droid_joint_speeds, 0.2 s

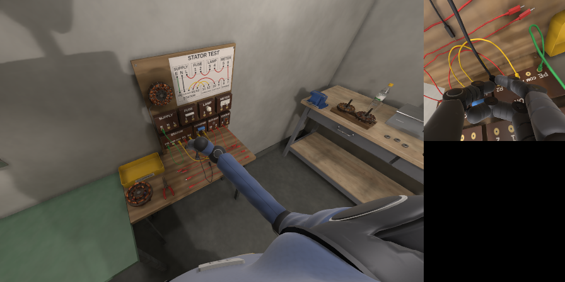R joints 12 19 -22 112 -15 -76 -28, 819 -155 185, 68 0 -73, 24 94 23, 0, tips 0 -10 173, 15 10 173, -15 -25 120. Torso joints 934. Base. Head -20 45. Camera 131 -32 931, 66 -23 -71, -34 -94 0

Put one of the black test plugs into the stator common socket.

[0.24, -0.14, -0.10, -0.41, 0.04, 0.17, -0.18, 1.00, 0.000, 0.000, 0.000, 0.000, 0.000, 0.000, 0.000, 0.000, 0.000, 0.009, 0.000, 0.000, 0.00, 0.00, 0.00]
